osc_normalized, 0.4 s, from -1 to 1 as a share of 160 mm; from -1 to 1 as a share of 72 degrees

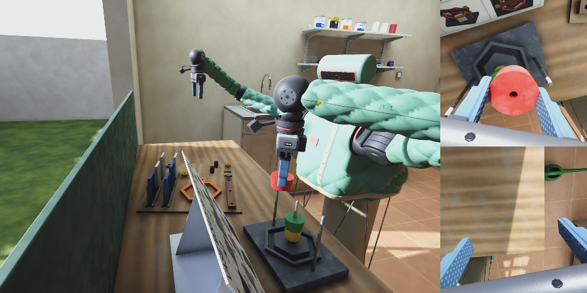R 568 -557 1175, 0 0 -100, 0 -100 0, 110. L 618 329 1075, 0 -1 -100, -59 -81 0, 56. Camera 991 786 1344, -37 -87 -32, -92 38 3

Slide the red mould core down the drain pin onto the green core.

[0.001, 0.001, 0.000, 0.000, 0.000, 0.000, -1.00, -0.018, 0.135, -0.015, 0.000, 0.000, 0.000, 0.15]
